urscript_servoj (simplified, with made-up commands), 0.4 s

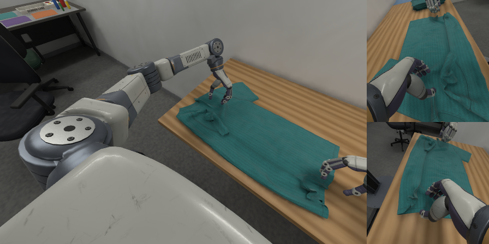R joints 54 52 -51 82 104 -91 -41, 496 -279 79, -41 1 -91, 28 95 -12, 47, tips 15 16 124, 21 78 125, 4 78 125, -13 78 121, -27 80 109. L joints 67 35 -61 58 102 -91 -45, 587 221 77, -42 1 -91, -29 95 14, 47, tips 15 -16 124, 21 -78 125, 4 -78 125, -12 -78 121, -28 -80 109. Torso joints 658. Base. Head 39 54. Camera 107 46 560, 46 37 -81, 63 -78 0
right: servoj([0.9402, 0.9099, -0.8849, 1.4344, 1.8203, -1.5908, -0.7117])
right: rq_move(131)
right: set_thumb([0.015, 0.016, 0.124])
right: set_index([0.021, 0.078, 0.125])
right: set_middle([0.004, 0.078, 0.125])
right: set_ring([-0.013, 0.078, 0.121])
right: set_little([-0.027, 0.080, 0.109])
left: servoj([1.1743, 0.6058, -1.0646, 1.0111, 1.7808, -1.5866, -0.7767])
left: rq_move(131)
left: set_thumb([0.015, -0.016, 0.124])
left: set_index([0.021, -0.078, 0.125])
left: set_middle([0.004, -0.078, 0.125])
left: set_ring([-0.012, -0.078, 0.121])
left: set_little([-0.028, -0.080, 0.109])
set_torso([0.658])
set_base([0.000, 0.000, 0.0000])
set_head([0.6767, 0.9471])

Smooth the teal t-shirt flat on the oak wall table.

right: servoj([0.9375, 0.9296, -0.8740, 1.4745, 1.8025, -1.5576, -0.6953])
right: set_ring([-0.012, 0.078, 0.121])
right: set_little([-0.028, 0.080, 0.110])
left: servoj([1.1693, 0.6309, -1.0537, 1.0657, 1.7660, -1.5496, -0.7589])
left: set_thumb([0.015, -0.015, 0.125])
left: set_middle([0.004, -0.078, 0.126])
set_base([0.000, 0.000, 0.0001])
